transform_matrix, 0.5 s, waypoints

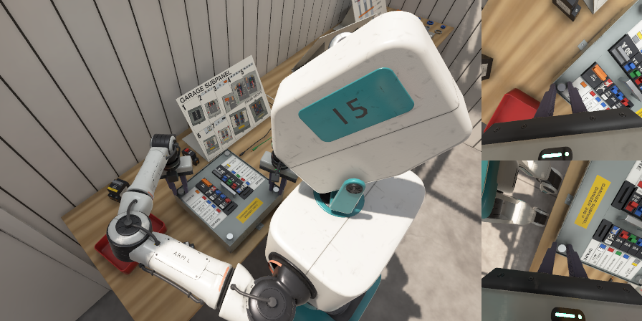R 288 -122 86, 0 0 -100, 96 27 0, 26. L 544 123 88, 0 0 -100, -59 -81 0, 30. Base. Camera 20 335 946, 42 -43 -80, -73 -69 -1
right matrix: -0.269 0.963 0.004 0.288 0.963 0.269 0.001 -0.122 0.000 0.004 -1.000 0.086; gripper: 0.026
left matrix: 0.806 -0.592 0.002 0.544 -0.592 -0.806 -0.001 0.123 0.002 -0.001 -1.000 0.088; gripper: 0.030
base: 0.000 0.000 0.000

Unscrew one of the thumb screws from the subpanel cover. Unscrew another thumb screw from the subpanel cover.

right matrix: -0.567 0.824 0.005 0.288 0.824 0.567 0.003 -0.122 0.000 0.006 -1.000 0.086; gripper: 0.016
left matrix: 0.954 -0.301 0.001 0.544 -0.301 -0.954 0.001 0.123 0.001 -0.002 -1.000 0.087; gripper: 0.016
